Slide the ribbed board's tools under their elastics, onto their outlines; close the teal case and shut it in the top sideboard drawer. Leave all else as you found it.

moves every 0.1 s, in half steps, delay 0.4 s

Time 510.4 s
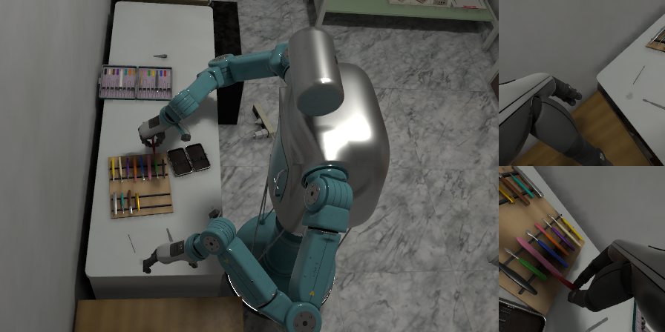C554 R467840506505599514401507487000t515537625i516558626m507544572e520810563 L492815388500600500600500509096t515512623i521394624m504394625e569798350

R501500610512504495500
R501500610510506496500
R502502612510506496500
R501500613511506498500
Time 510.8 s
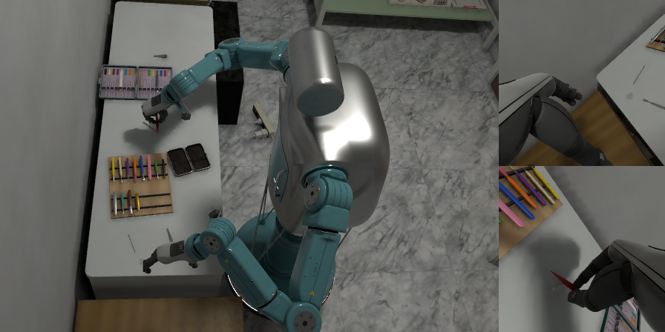C554 R467840530509597521401511491000t515537625i516558626m507544572e527806579 L492815388500600500600500509096t515512623i521394624m504394625e569798350

R501500613511506498500
R502500612510504496500
R502500609510504496500e535456536
R501502593510504496500
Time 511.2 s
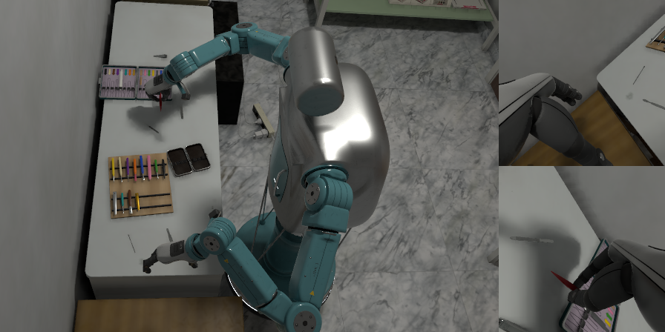C554 R467840555512595529401514496000t515537625i516558626m507544572e536799592 L492815388500600500600500509096t515512623i521394624m504394625e569798350

R500504574509504498500
R501520540
R502534511
R501534499
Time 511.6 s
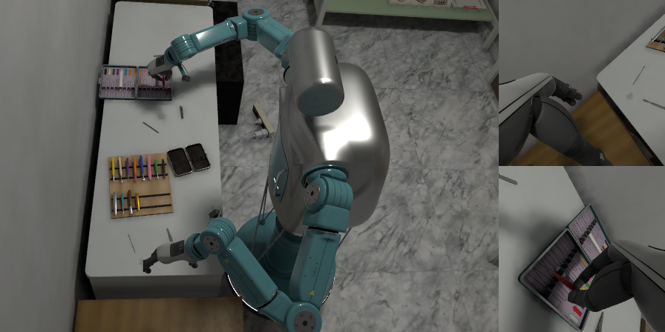C554 R467840576515593534401516500000t515537625i516558626m507544572e544790601 L492815388500600500600500509096t515512623i521394624m504394625e569798350

R500524497
R499512499
hold
hold
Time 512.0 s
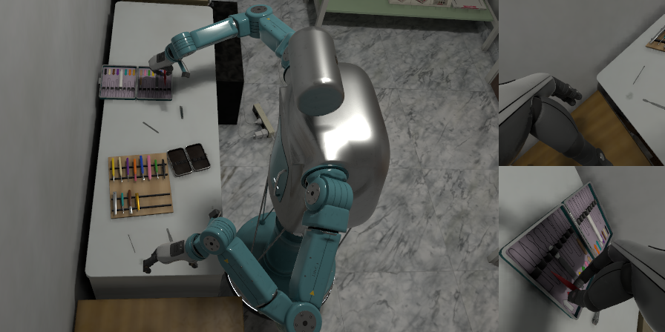C554 R468845586517591537402517502000t515537625i516558626m507544572e547788603 L492815388500600500600500509096t515512623i521394624m504394625e569798350

R501500499
hold
R500500500
R499498499500498500500
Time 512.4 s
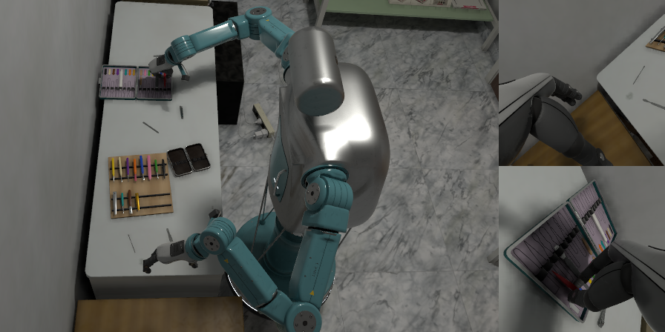C554 R468847586517591538402517503000t515537625i516558626m507544572e547790602 L492815388500600500600500509096t515512623i521394624m504394625e569797350

R500498494
R500500492
R501502489
R501500486
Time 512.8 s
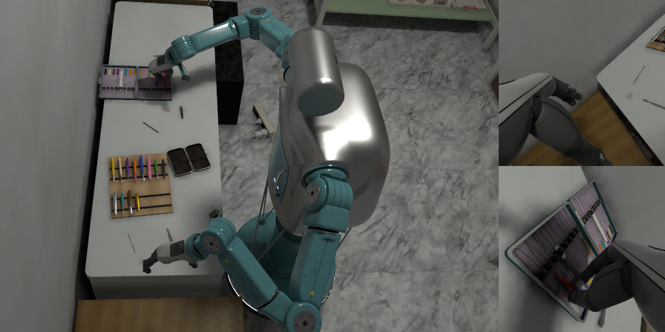C554 R468847586517591538402517503000t515537625i516558626m507544572e547790602 L492815388500600500600500509096t515512623i521394624m504394625e569797350

R501500486
R501500489
R500500494
R500500497
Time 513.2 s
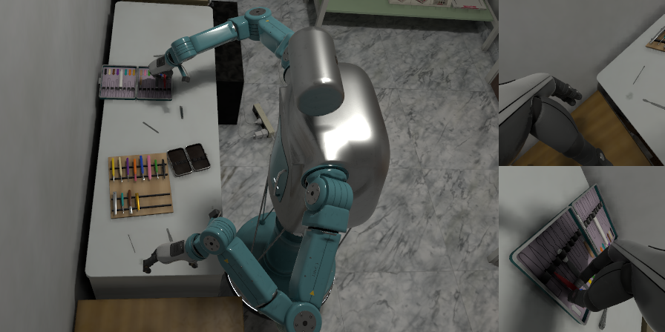C554 R468847584516591538401517502000t515537625i516558626m507544572e547790602 L492815388500600500600500509096t515512623i521394624m504394625e569797350

hold
hold
Rt501502499i500498499
Rt500501500i500499500
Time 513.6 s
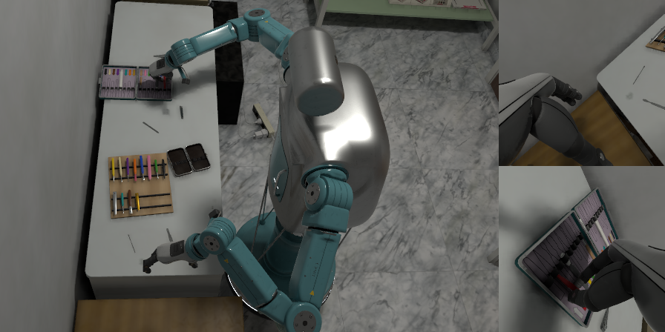C554 R468847582516591538401517502000t515537625i516558626m507544572e546791601 L492815388500600500600500509096t515512623i521394624m504394625e569797350

Rt500499500i500501500
Rt500499500i500501500
Rt500498500i500502500
Rt500497500i500503500
Rt500495500i499504500
Rm500500501
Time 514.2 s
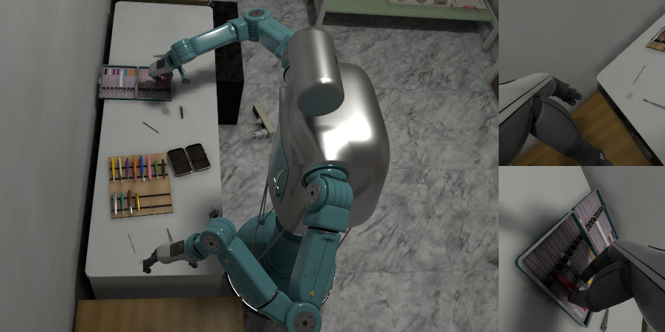C554 R468847582516591538401517502000t515536625i516558626m507544572e546791601 L492815388500600500600500509096t515512623i521394624m504394625e569797350

Ri499501500m500500502
Rt501499500
hold
hold
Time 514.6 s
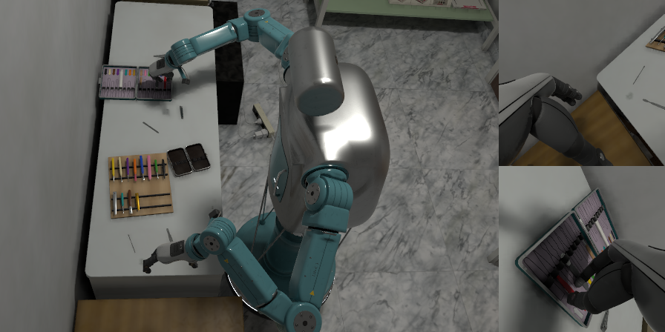C554 R468847582516591538401517502004t515533625i516561626m507544572e546791601 L492815388500600500600500509096t515512623i521394624m504394625e569797350

R500470492t500501500
R498442477
R495448450496498501500
R493474425493496501500
R491490408491494502500
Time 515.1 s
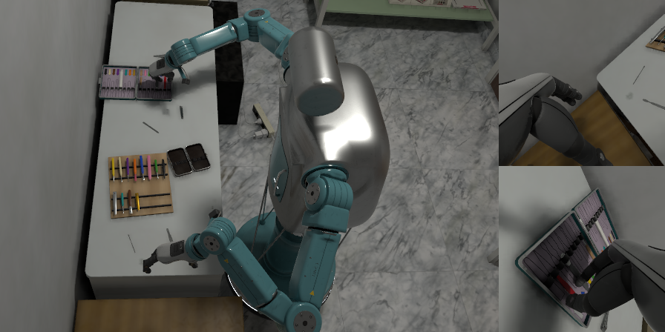C554 R468847582516591538401517502007t515531625i515562626m507544574e546791601 L492815388500600500600500509096t515512623i521394624m504394625e569797350

R492496399490494504500
R492498396489494502500e458528460
R491498395489494502500
R491500395490494504500
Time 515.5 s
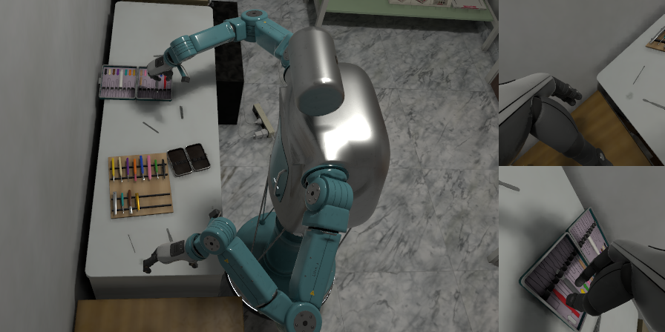C554 R467838572515592535401516500007t515532625i515562626m507544574e542792599 L492815388500600500600500509096t515512623i521394624m504394625e569797350

R491500395490494504500
R492498396490494504500
R492498396490494504500
R492498396489494502500
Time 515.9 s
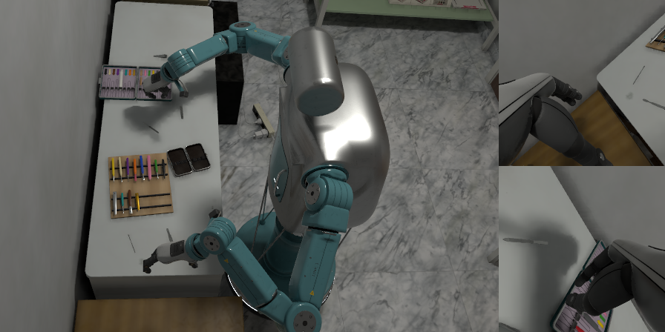C554 R465837549512595529401514494007t515532625i515562626m507544574e533798590 L492815388500600500600500509096t515512623i521394624m504394625e569798350

R491500395489494502500
R489500396490494504500e466510433
R492500396490494504500
R492498396488494505500
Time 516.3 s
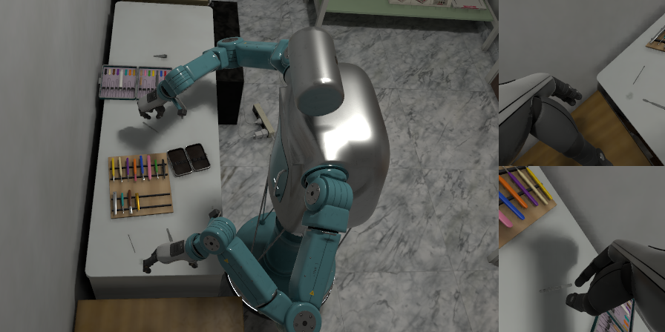C554 R464837526508597522401511489007t515532625i515562626m507544574e524805577 L492815388500600500600500509096t515512623i521394624m504394625e569798350

R492498396488494505500
R491498395490494504500
R491500395490494504500
R492500396489494502500
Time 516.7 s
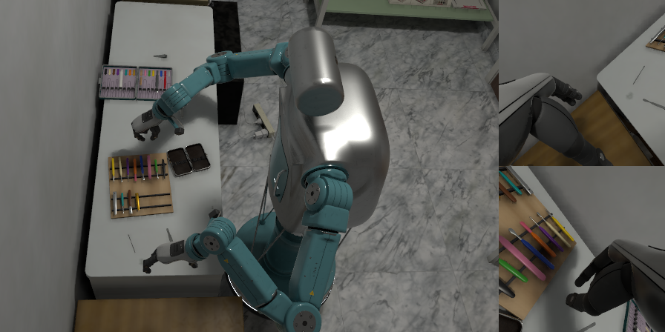C554 R462837503505599515402508484007t515532625i515562626m507544574e517808562 L492815388500600500600500509096t515512623i521394624m504394625e569798350

R492498402490494504500e489492432
R494498413490494504500e493490442
R495498432493496504500e496492455
R496500463494498503500
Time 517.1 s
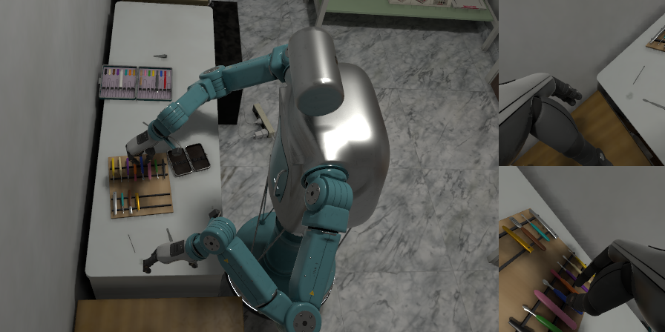C554 R460837480502600507402504479006t515532625i515562626m507544574e513809545 L492815388500600500600500509096t515512623i521394624m504394625e569798350

hold
R500500500
hold
R501504499
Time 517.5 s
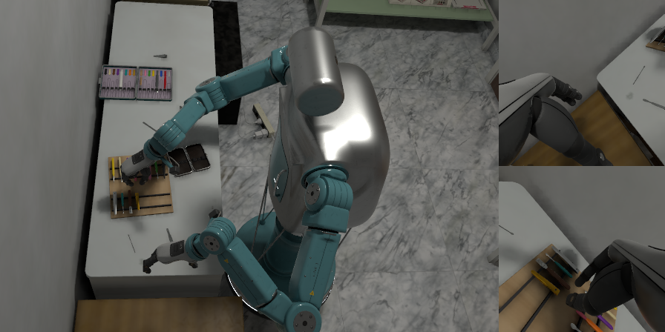C554 R458836461500600501403501475006t515532625i515562626m507544574e512807531 L492815388500600500600500509096t515512623i521394624m504394625e569798350

R503518492
R509532483
R509534483
R508528485500502500500
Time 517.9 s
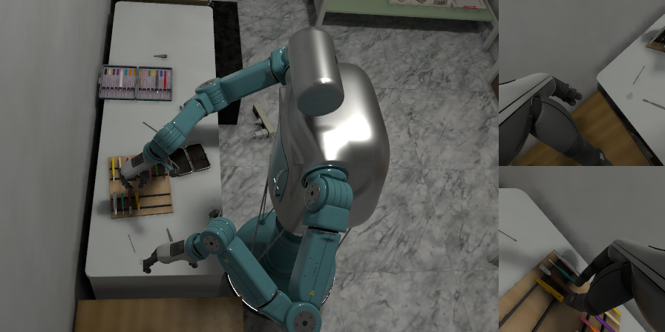C554 R458836459500600500403500475006t515532625i515562626m507544574e512807531 L492815388500600500600500509096t515512623i521394624m504394625e569798350

R506522492
R504518499
R507510502
R511504503
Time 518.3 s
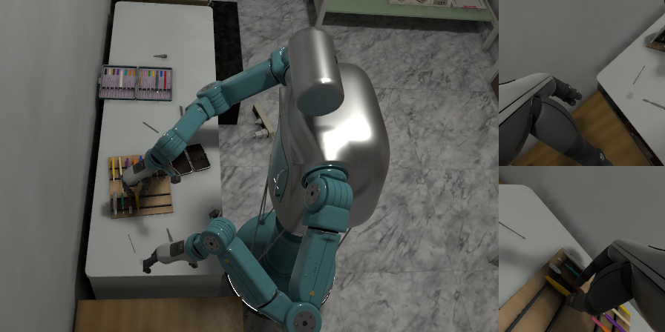C554 R460842457500600500403500475006t515532625i515562626m507544574e513809529 L492815388500600500600500509096t515512623i521394624m504394625e569798350

R511500503
R507502502
R500502500
R493504498
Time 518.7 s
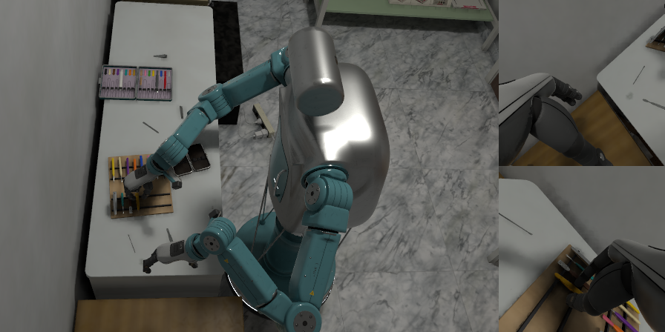C554 R461845456500600500403500476007t515532625i515562626m507544574e515811528 L492815388500600500600500509096t515512623i521394624m504394625e569798350

R492508497
R496510498
R497508500
R499504501
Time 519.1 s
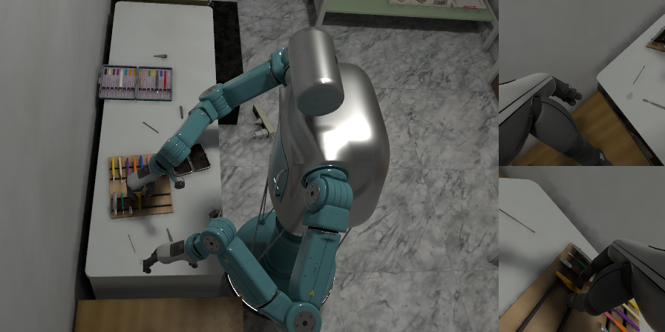C554 R462846456500600500403500476007t515532625i515562626m507544574e515812529 L492815388500600500600500509096t515512623i521394624m504394625e569798350

hold
hold
Rt500506500i501493500
hold
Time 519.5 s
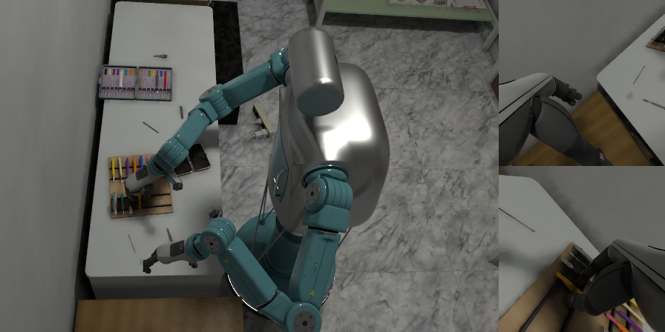C554 R461848456500600500403500476007t515532625i515562626m507544574e515812528 L492815388500600500600500509096t515512623i521394624m504394625e569798350

Rt500506500i501492500
Ri501493499
Rt500504499i501495498m500500499
Rt500504498m500500498
Rm500500497
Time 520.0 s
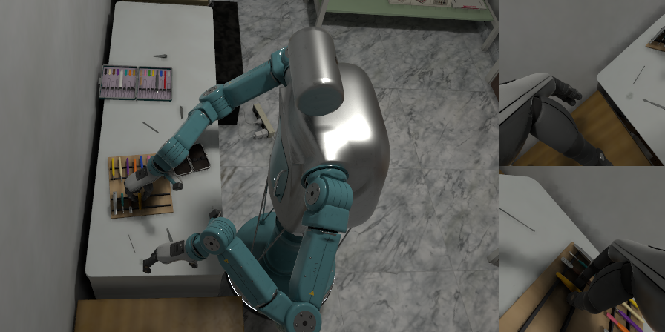C554 R461848456500600500403500476001t515535625i516558626m507544574e515812528 L492815388500600500600500509096t515512623i521394624m504394625e569798350

hold
hold
R500474503
R498452513501500501500
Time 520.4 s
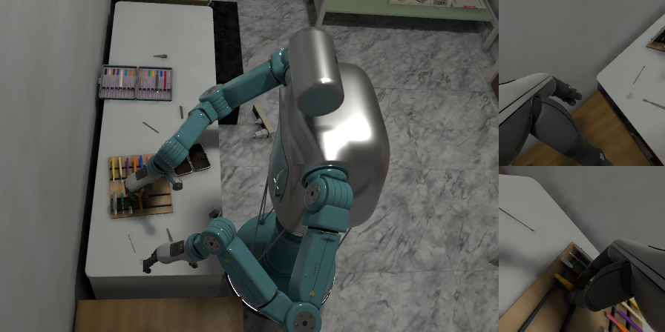C554 R461848456500600500403500476000t515536625i516556626m507544573e515812528 L492815388500600500600500509096t515512623i521394624m504394625e569798350

R493458539506502500500
R487476569510504496500e488486543
R483490591513506496500e490488558
R483498603514506498500e497492565
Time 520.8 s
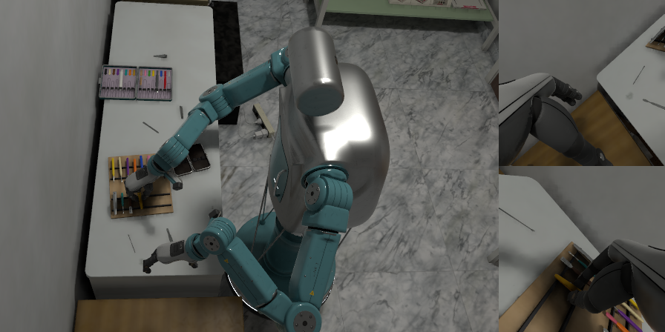C554 R461846456500600500403500476000t515536624i516557626m507544571e515811528 L492815388500600500600500509096t515512623i521394624m504394625e569798350

R482500608516506496500e501494567
R482500608514508495500e503490565
R481500610514508495500
R481500610516506496500
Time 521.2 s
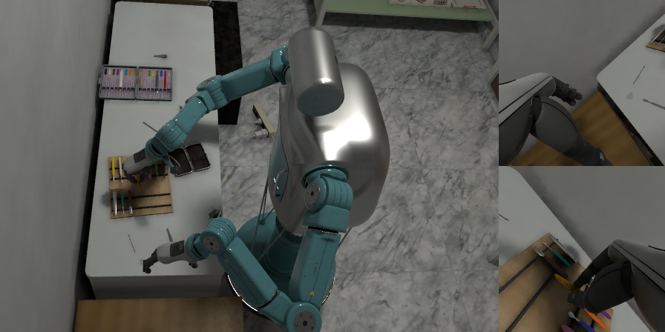C554 R459839470501600506402502478000t515536624i516557626m507544571e512809537 L492815388500600500600500509096t515512623i521394624m504394625e569797350

R482502608516506496500
R482502608516508496500t501503499m500500499
R480500608516508496500
R481500607516506496500
